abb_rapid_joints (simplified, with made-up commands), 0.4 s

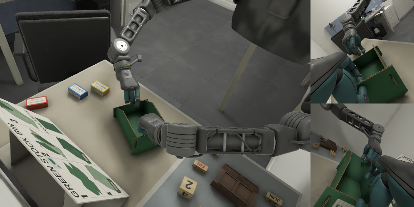R joints 14 59 -35 100 121 -39 -76, 492 -215 873, 20 43 -88, 38 79 48, 30, tips 15 16 107, 16 77 107, 6 44 74, -10 40 66. L joints 50 6 -52 61 84 -73 -69, 547 -78 885, -3 -19 -98, 21 96 -19, 0, tips 17 -33 107, 20 -48 106, 6 -45 63, -10 -43 56. Torso joints 375. Base. Camera 897 191 1503, -55 -42 -72, -70 70 13
T_ROB_R: MoveAbsJ [14.1,59.3,-35.3,99.8,121.4,-38.9,-76.4], v10, fine, tool0;
T_ROB_R: g_MoveTo 29.8;
T_ROB_R: Set_thumb [14.6,15.6,106.9];
T_ROB_R: Set_index [16.0,77.1,107.5];
T_ROB_R: Set_middle [6.1,43.8,74.4];
T_ROB_R: Set_ring [-9.9,40.2,66.3];
T_ROB_L: MoveAbsJ [50.4,6.4,-51.5,61.3,84.1,-73.1,-68.9], v10, fine, tool0;
T_ROB_L: g_MoveTo 0.0;
T_ROB_L: Set_thumb [17.1,-33.3,107.3];
T_ROB_L: Set_index [19.8,-47.7,106.3];
T_ROB_L: Set_middle [6.4,-44.7,62.6];
T_ROB_L: Set_ring [-9.9,-42.6,56.1];
Set_torso [375.0];
Set_base [0.0,0.0,0.0];

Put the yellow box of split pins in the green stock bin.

T_ROB_R: MoveAbsJ [22.5,68.2,-38.9,107.0,111.7,-42.3,-58.5], v150, fine, tool0;
T_ROB_R: g_MoveTo 29.3;
T_ROB_R: Set_thumb [15.9,16.2,106.5];
T_ROB_R: Set_index [16.3,77.7,107.2];
T_ROB_R: Set_middle [6.1,43.8,74.5];
T_ROB_R: Set_ring [-9.9,40.3,66.5];
T_ROB_L: MoveAbsJ [50.8,6.8,-51.1,62.5,84.3,-73.9,-67.7], v30, fine, tool0;
T_ROB_L: g_MoveTo 19.7;
T_ROB_L: Set_thumb [16.0,-18.6,106.7];
T_ROB_L: Set_index [17.2,-68.3,107.3];
T_ROB_L: Set_middle [6.4,-43.7,67.1];
T_ROB_L: Set_ring [-9.9,-41.6,60.1];
Set_base [0.1,0.0,0.0];
